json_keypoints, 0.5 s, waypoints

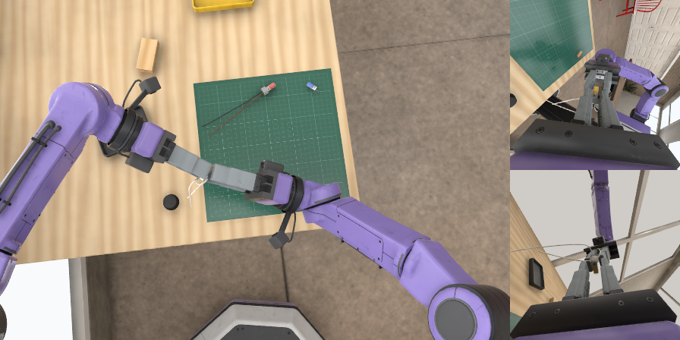R 556 118 180, 14 92 36, -3 -35 93, 24. L 562 147 193, -30 -81 -50, -17 -47 87, 16. Camera 439 46 997, 16 1 -99, 7 -100 0
{"right": {"points": [538.6, 7.4, 137.1, 556.4, 126.1, 159.1, 555.0, 110.4, 200.5]}, "left": {"points": [597.9, 244.1, 253.1, 559.2, 138.0, 208.8, 565.3, 155.0, 177.5]}}

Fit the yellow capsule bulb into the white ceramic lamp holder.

{"right": {"points": [541.1, -11.2, 131.9, 558.9, 107.6, 153.6, 557.4, 91.7, 195.5]}, "left": {"points": [597.8, 244.2, 253.5, 560.5, 141.9, 202.2, 563.9, 151.3, 184.9]}}
